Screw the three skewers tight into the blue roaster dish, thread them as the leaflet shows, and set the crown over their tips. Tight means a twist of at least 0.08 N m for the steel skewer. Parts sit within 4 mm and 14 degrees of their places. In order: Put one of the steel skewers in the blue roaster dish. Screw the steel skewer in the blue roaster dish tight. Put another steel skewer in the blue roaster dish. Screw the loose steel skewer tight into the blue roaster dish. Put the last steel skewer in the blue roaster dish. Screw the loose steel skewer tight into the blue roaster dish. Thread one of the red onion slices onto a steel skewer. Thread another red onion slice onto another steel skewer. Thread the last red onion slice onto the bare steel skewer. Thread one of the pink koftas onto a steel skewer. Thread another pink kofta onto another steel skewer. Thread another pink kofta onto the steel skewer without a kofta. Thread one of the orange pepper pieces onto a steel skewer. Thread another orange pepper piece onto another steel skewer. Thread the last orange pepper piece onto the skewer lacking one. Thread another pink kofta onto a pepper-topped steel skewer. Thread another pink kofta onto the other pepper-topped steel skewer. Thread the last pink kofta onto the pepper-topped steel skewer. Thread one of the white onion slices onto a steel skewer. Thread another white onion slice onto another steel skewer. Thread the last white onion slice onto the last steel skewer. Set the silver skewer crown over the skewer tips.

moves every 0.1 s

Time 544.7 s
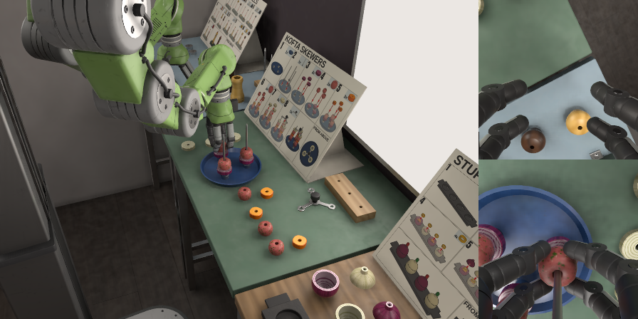C536 R483682517500600500466500594010t519486646i518512645m482512646r482487646e464611442 L447666572500600499401500517055t518536646i518464647m482464647r482536646e417612501

Rt499503499i501495498m501495498r501506498 Lt500495500i500506500m500506500r500495500
Rt500499500i500500501m500500501r500500501 Lt500489500i500511500m500511500r500489500
R499500498i500501500m500501500r500499500 Lt500488500i500512500m500512500r500488500
Rt500498500i500501500m500501500r500498500 Lt500498499i500504499m500504499r500497499
Rt500498500i500502499m500502499r500498499 Lt500495499i500509498m500509498r500491498
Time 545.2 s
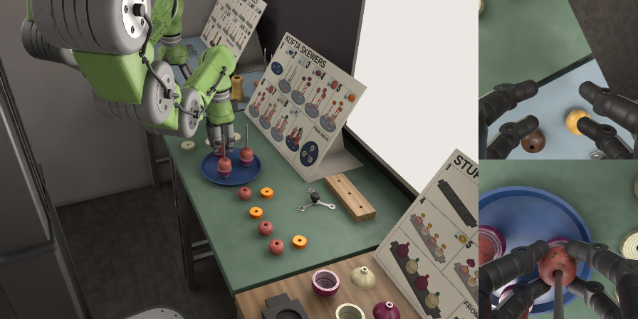C536 R483682516500600500466500594013t519485646i518514646m482514646r482485646e464611442 L447666572500600499401500517034t518525646i518475647m482475647r482526646e418612501

R500499499t500497500i500502500m500503500r500498500 Lt500497500i500503500m500503500r500497500
Rt500491500i500510500m500511500r500490500 Lt500496500i500505499m500505499r500495500
Ri500512500r500489500 Lt500501501i500499501m500499501r500501501
Ri500509500r500492500 Lt500499500i500502500m500502500r500499500
Lt500496499i500507499m500507499r500494499
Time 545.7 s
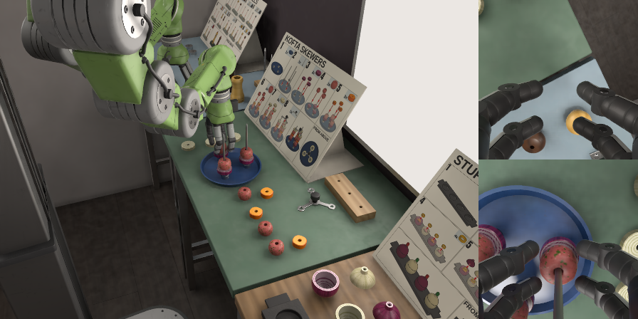C536 R483682517500600500466500594031t519476646i518524646m482523646r482476646e464611442 L447666572500600499401500517029t518523646i518478646m482478646r482522646e417612501

R499492499t500499501i500500501m500501501 Lt500499500i500501500m500502500r500499500
R499478499 Li500497501m500498501r500501501
R499464499 L503494494500501500500i500495501m500495501
R500453498 L509486485501504500500
R502448495 L517477473501506500500
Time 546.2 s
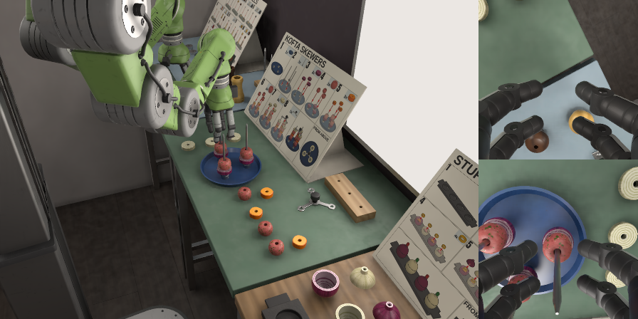C536 R483669517500600501466499594034t519475647i518525647m482525647r482475646e464610441 L448663569500600500402500519028t518522646i518478647m482478647r482522647e417611499

R506448488499501500500 L525470463500508500500r500501500
R513461475499502500500 L531469457499510500500
R523479460499503501500 L534473453499511500500
R530496449499504501500 L536480450500511500500
R532505445499505500500 L538487448499511500500
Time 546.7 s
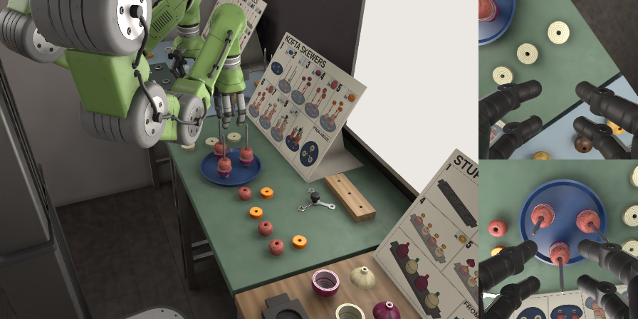C536 R492652502499600501469499595034t519475647i518525647m482525647r482475646e466610431 L464650547499600501407499536029t518522646i518477647m482477647r482523647e416607490

R531511446499505500500 L538493447499511499500
R530516447498505500500e499508465 L537497448499511499500
R530521448498505500500 L537499447499511500500
R529524449499505499500 L537500447499511500500
R529525450499504499500 L538502447499511499500
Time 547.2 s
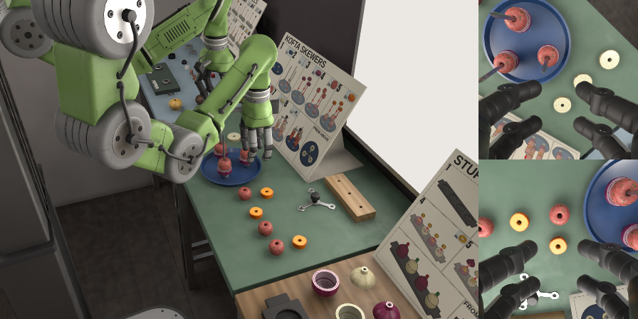C536 R508661475499600501478499598034t519475647i518525647m482525647r482475646e465616413 L484648520499600501416499554029t518522646i518477647m482477647r482523647e418607487

R529525450499504499500 L538504447499511499500e517503499
R529525450500505500500 L536511449499511499500e520503497
R528525450500505500500e496506482 L535521452499511499500
R528524451499505499500e497504485 L532531456499511499500e513506498
R527523453499504499500 L528540461499511499500
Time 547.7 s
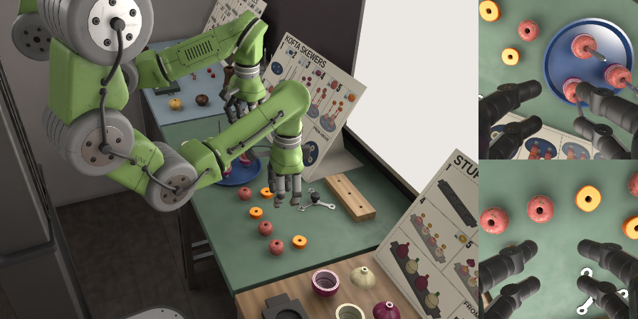C536 R522673452499600501485499599034t519475647i518525647m482525647r482475646e463620402 L501655497499600501427499568029t518522646i518477647m482477647r482523647e428609485

R523521459499504499500 L524547466499511499500
R518516468499503499500 L522549470499511498500
R511510480499502499500 L518545474499509498500
R504504492 L513534481499507498500
L507521488499504498500
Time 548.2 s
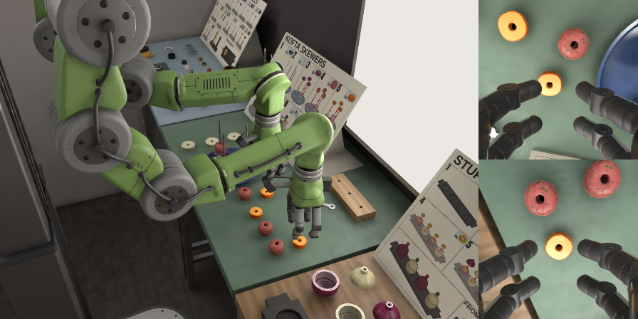C536 R532682435499600500491500600034t519475647i518525647m482525647r482475646e464622400 L514680481499600501441499581029t518522646i518477647m482477647r482523647e437615482

Re501499501 L502509495e502509499
R498499500
hold
hold
hold
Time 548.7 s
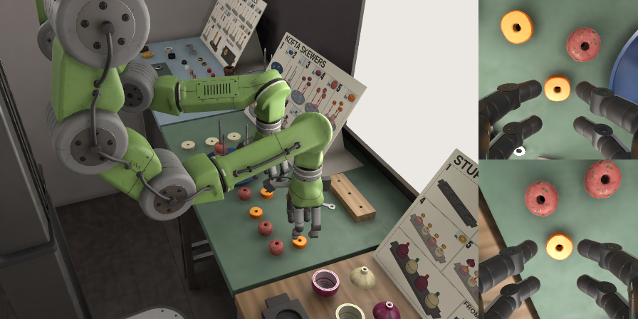C536 R532682435500600500491500600034t519475647i518525647m482525647r482475646e463622400 L514682479500600500442500582029t518522646i518477647m482477647r482523647e437617482

hold
R499499501 L500500500
hold
R499499501
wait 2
L499510501
